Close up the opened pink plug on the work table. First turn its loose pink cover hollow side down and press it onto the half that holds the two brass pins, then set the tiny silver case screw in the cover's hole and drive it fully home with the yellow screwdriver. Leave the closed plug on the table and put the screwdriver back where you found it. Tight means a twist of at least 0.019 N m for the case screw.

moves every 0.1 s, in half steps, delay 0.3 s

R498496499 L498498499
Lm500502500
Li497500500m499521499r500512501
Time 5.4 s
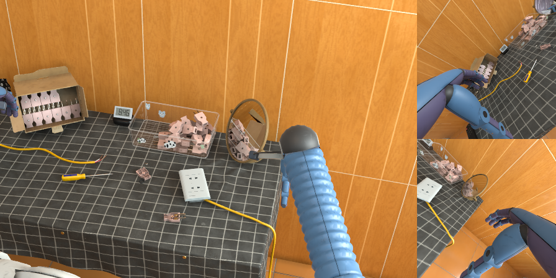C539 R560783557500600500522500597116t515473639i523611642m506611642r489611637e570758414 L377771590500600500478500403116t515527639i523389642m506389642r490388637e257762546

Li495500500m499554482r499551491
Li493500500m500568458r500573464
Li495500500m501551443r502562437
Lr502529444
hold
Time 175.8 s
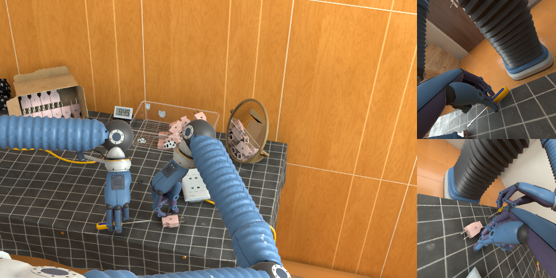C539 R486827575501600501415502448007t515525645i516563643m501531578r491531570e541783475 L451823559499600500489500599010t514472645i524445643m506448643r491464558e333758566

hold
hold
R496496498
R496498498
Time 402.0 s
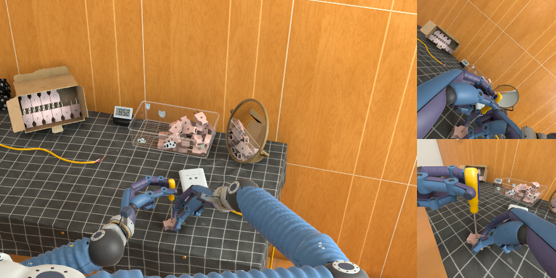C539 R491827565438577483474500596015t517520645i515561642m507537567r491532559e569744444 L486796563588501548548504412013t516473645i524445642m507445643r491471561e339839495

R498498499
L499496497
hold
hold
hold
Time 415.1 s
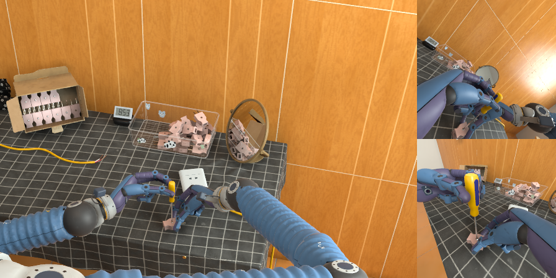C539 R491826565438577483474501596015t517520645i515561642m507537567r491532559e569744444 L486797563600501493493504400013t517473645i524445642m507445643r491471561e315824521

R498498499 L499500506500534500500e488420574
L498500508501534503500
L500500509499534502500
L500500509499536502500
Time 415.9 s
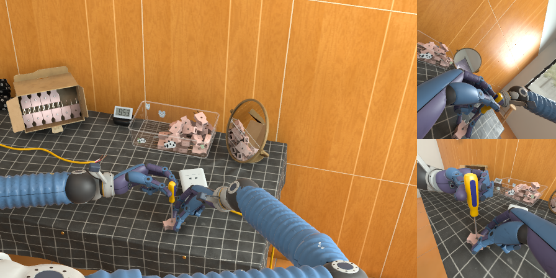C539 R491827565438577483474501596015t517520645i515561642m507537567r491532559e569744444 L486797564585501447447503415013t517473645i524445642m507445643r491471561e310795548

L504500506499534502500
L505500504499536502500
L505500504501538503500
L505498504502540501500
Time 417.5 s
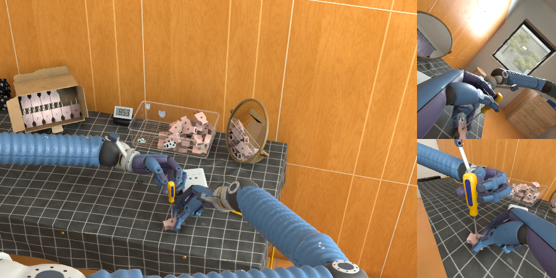C539 R491827565438577483474501596015t517520645i515561642m507537567r491532559e570744444 L487797565539502408408503461013t516473645i524445642m507445643r491471561e333769563

L486496491501454498500
L484498488501436498500
L485496484499426497500
L487496485498430499500
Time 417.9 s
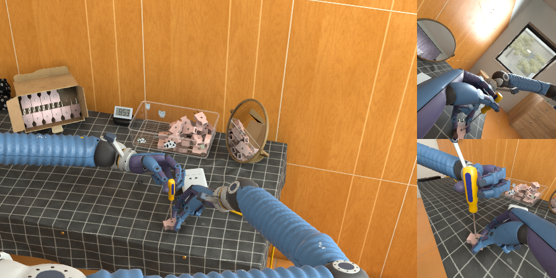C539 R491827565438576483473500596015t517520645i515561642m507537567r491532559e569744444 L487796565550502413413503450013t516473645i524445642m507445642r491471561e329769563

L490498484498438499500
L492498485500440500500e494648391
L493502481500434500500e517646380
L495498482499428497500e540630382
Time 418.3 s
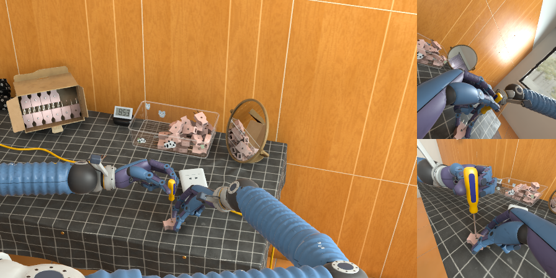C539 R491826565438577483474500596015t517520645i515561642m507537567r491532559e570744443 L486795564584502446446503416013t516473645i524445642m507445642r491471561e310788553

L499494479500420496500e573630368
L501496478500414496500e609630348
L501496478499418497500e627608347
L504496482499428497500e627574370
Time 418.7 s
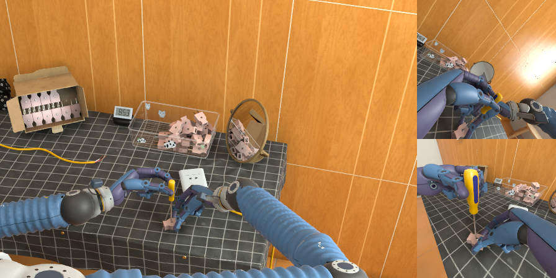C539 R491826565438577483474500596015t517520645i515561642m507537567r491532559e569744444 L486796564600502491491504400013t516473645i524445642m507445643r491471561e311815531

L503496488501448498500e595540414
L503500493501474498500
L500500500
R496498500 L498502499
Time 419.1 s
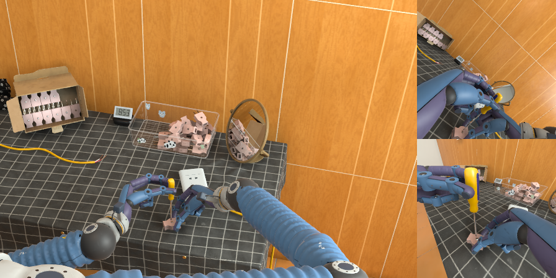C539 R491827565438577483474500596015t517520645i515561642m507537567r491532559e569744444 L486796563590502543543503410013t516473645i524445642m507445642r491471561e332836503

hold
hold
hold
R498498499 L498498499
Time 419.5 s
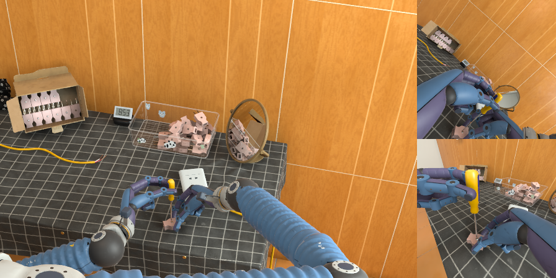C539 R491827565438577483474501596015t517520645i515561642m507537567r491532559e569744444 L486796563587501549549503413013t516473645i524445642m507445642r491471561e338838498

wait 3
L499496497
L500496496
hold
L498498499
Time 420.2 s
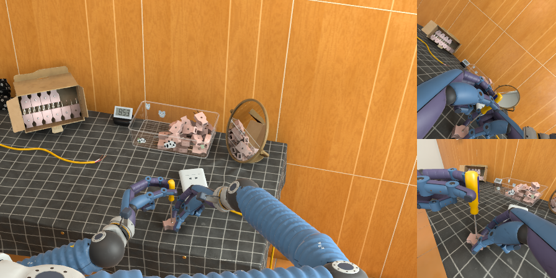C539 R491827565438577483474500596015t517520645i515561642m507537567r491532559e569744444 L486797563587501549549503413013t516473645i524445642m507445642r491471561e338838498

hold
L498500499
L498500499
L498500499
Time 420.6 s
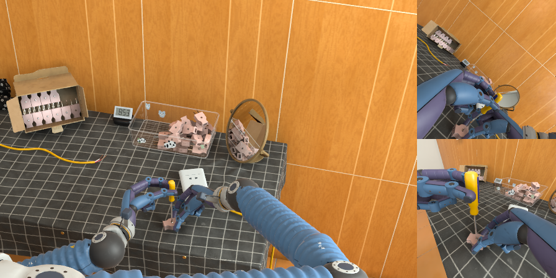C539 R491827565438577483474500596015t517520645i515561642m507537567r491532559e569744444 L486797563587501549549503413013t516473645i524445642m507445642r491471561e338839498

L498500499
hold
hold
hold
hold
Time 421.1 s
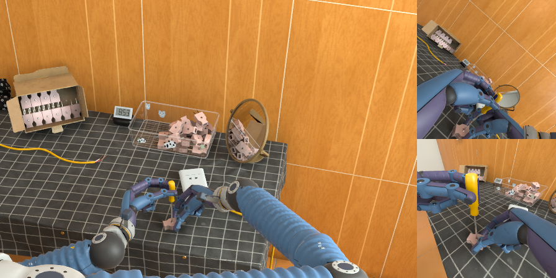C539 R491827565438577483474500596015t517520645i515561642m507537567r491532559e569744444 L486797563587501549549503413013t517473645i524445642m507445643r491471561e338839497

hold
L496500503500514500500
L495500506500530500500e450482545
R496496498 L494500508500538500500e436472561
L494500508500538500500e436466565
L494500508499538502500e438460566
L494500508499540502500e446466554
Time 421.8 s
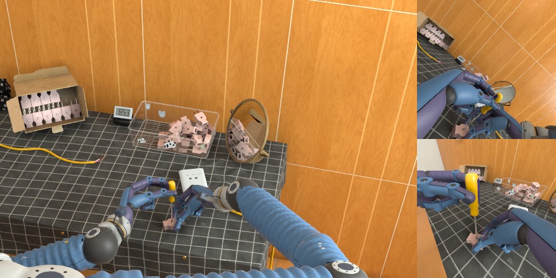C539 R491827565438577483474500596015t517520645i515561642m507537567r491532559e569744444 L486797563592501540540504408013t517473645i524445642m507445642r491471561e333837501

L497500507499540502500e454472541
L497500507500540500500e462470539
L497500507500538500500e466462548
R498498499 L497500507500536500500
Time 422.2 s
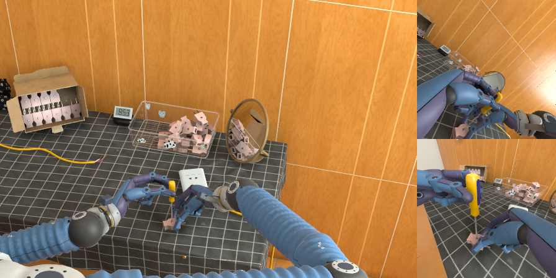C539 R491827565438577483474501596015t517520645i515561642m507537567r491532559e569744444 L486798563599501510510504401013t517473645i524445642m507445643r491471561e321830514

L499500506499536502500
L498500508499536502500
L498500508499534502500
L498500508500534500500
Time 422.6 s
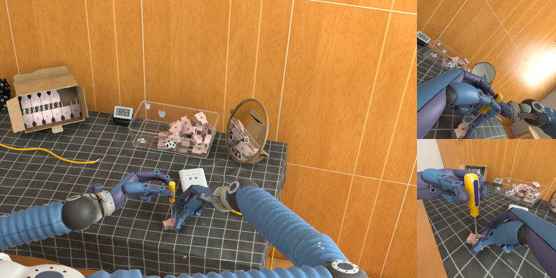C539 R491827565438577483474501596015t517520645i515561642m507537567r491532559e569744444 L486797563599501484484504401013t517473645i524445642m507445643r491471561e314823523

L500500509500534500500
L501500507499536502500
L501500507499536502500
L500500509501534503500
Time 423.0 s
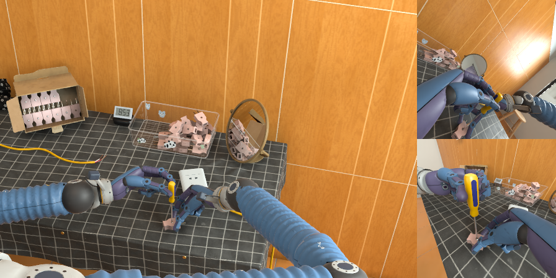C539 R491827565438577483474501596015t517520645i515561642m507537567r491532559e569744444 L486798564592501461461504408013t517473645i524445642m507445643r491471561e309808538

L501500507501534503500
L501500507499534502500e536434541
L504500506499534502500
L505500504502534501500
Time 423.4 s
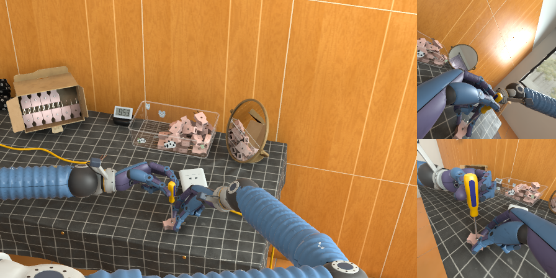C539 R491827565438577483474501596015t517520645i515561642m507537567r491532559e569744444 L486798564580501440440504420013t517473645i524445642m507445643r491471561e310791551

L505500504502536501500
L505500504501538503500
L506498505501540503500
L505498504501536503500
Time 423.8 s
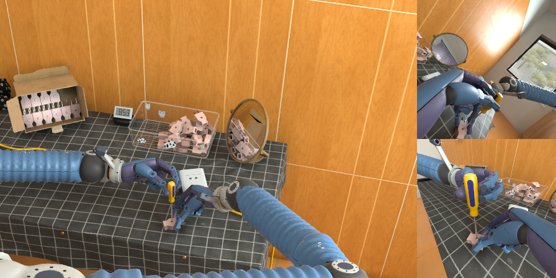C539 R491827565438577483474501596015t517520645i515561642m507537567r491532559e569744444 L486798565563501422422504437013t517473645i524445642m507445643r491471561e318779558

L502500501500524500500
L498500499500510500500
hold
hold
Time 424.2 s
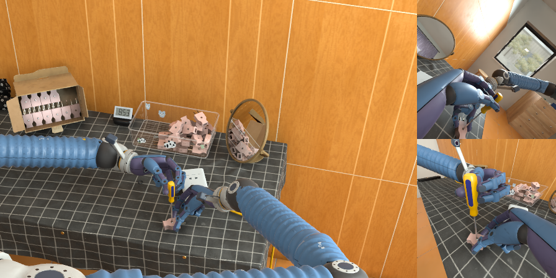C539 R491827565438576483474501596015t517520645i515561642m507537567r491532559e569744444 L487797565541502409409503459013t516473645i524445642m507445643r491471561e331770562

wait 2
L498494499
L498490499
L498486499
L499486497500496500500
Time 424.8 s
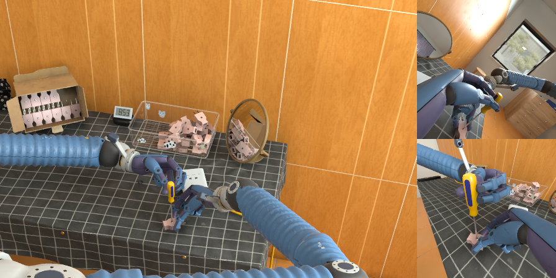C539 R491827565438577483474501596015t517520645i515561642m507537567r491532559e569744444 L487798565539501408408503461013t516473645i524445642m507445643r491471561e333769562

L494488495500476500500
L488494492500454500500
L483496490500436500500
L485496484501428498500
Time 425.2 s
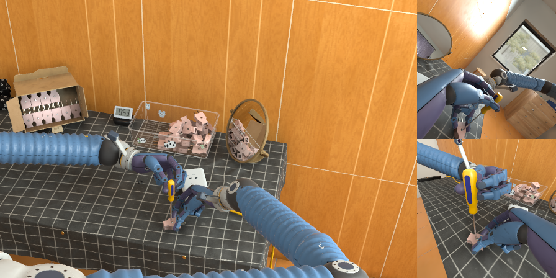C539 R491826565438577483474501596015t517520645i515561642m507537567r491532559e569744444 L487796565540501408408503460013t516473645i524445642m507445642r491471561e332768563

L486498482501430498500
L491500482498436499500
L492500485498438499500e493648393
R499498497 L493500481498432499500e517644384
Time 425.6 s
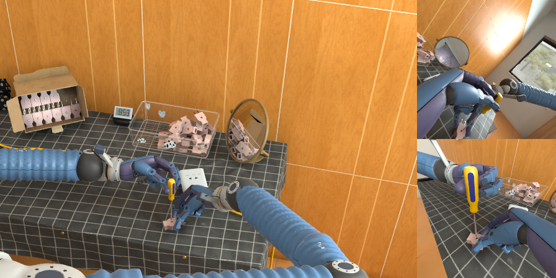C539 R491826565438577483474501596015t517520645i515561642m507537567r491532559e569744443 L486795565573502432432504427013t516473645i524445642m507445642r491471561e313781557

L493496481499424497500e544640373
L499494478500418496500e580642352
R498498499 L501496478502414496500e615634335
L504496478499418497500e631606343
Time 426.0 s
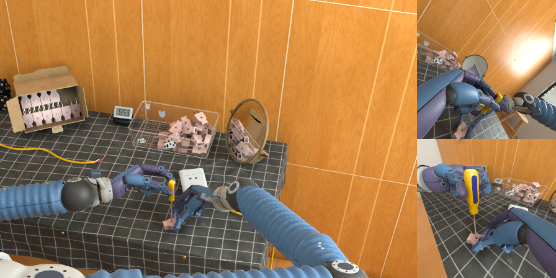C539 R491827565438577483474500596015t517520645i515562642m507537567r491532559e569744444 L486796564596503472472503404013t516473645i524445642m507445642r491471561e309809537

L504496482499428497500e627570370
L503498488499452497500e590538416
L501502494501478498500
hold
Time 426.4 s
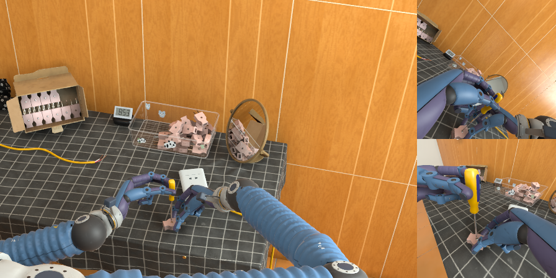C539 R491827565438577483474500596015t517520645i515561642m507537567r491532559e569744444 L486796563596502529529504404013t516473645i524445642m507445642r491471561e328834507

R496496500 L498500499
hold
R498498499
L498498499
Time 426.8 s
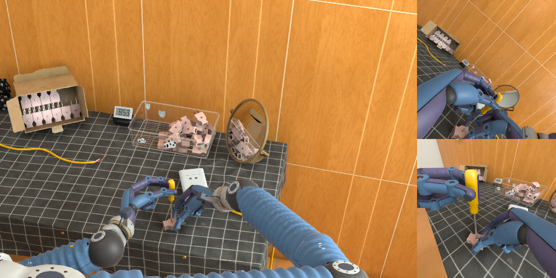C539 R491827565438577483474500596015t517520645i515561642m507537567r491532559e569744444 L486796563588501548548504412013t516473645i524445642m507445642r491471561e338839497

hold
hold
hold
hold
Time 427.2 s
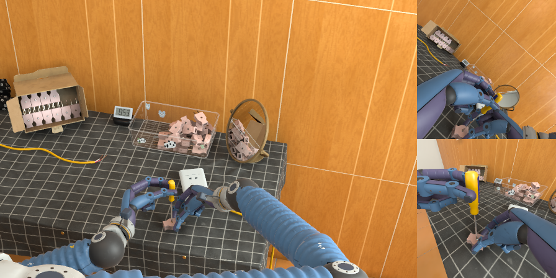C539 R491827565438577483474500596015t517520645i515561642m507537567r491532559e569744444 L486797563588501548548504413013t516473645i524445642m507445642r491471561e338839497

L499498497
hold
L498500499
hold
L498500499
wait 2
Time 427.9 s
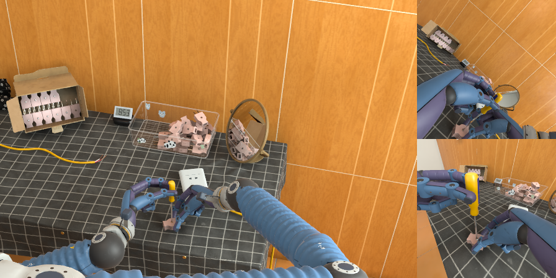C539 R491827565438577483474501596015t517520645i515561642m507537567r491532559e569744444 L486797563588501548548504413013t516473645i524445642m507445642r491471561e338839496

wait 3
L496500503498514499500
L495500506498528499500e450482545
L493502510500536500500e436472561
L494500508500538500500e435468564
